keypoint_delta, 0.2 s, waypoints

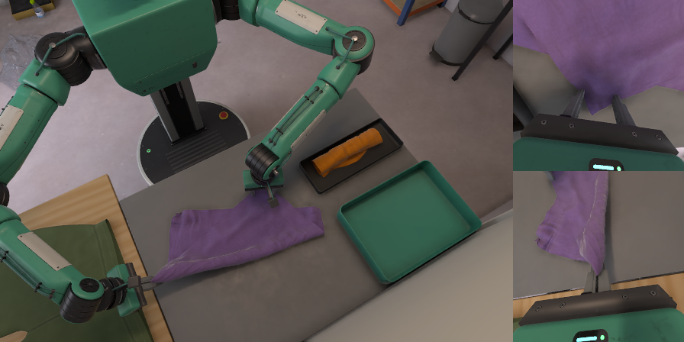R -280 940 120, 50 82 28, 46 2 -89, 2. L 2 994 394, 0 100 1, -99 0 -11, 54. Base. Camera 1767, -2 91 42, 100 2 0

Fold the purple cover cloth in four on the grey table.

R500500500502500496498500504 L500503501505500500496499499 B500500500
